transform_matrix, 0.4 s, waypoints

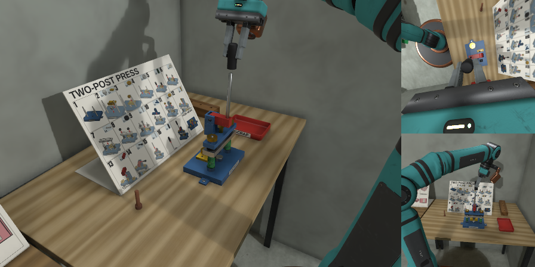R 336 -318 348, 9 33 -94, 96 -27 0, 23. Camera 245 383 530, 20 -84 -51, -97 -24 1
matrix: 0.253 0.963 0.091 0.336 0.903 -0.269 0.334 -0.318 0.347 -0.003 -0.938 0.348; gripper: 0.023

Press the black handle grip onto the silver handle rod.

matrix: 0.253 0.963 0.092 0.337 0.903 -0.269 0.334 -0.316 0.346 -0.001 -0.938 0.335; gripper: 0.001
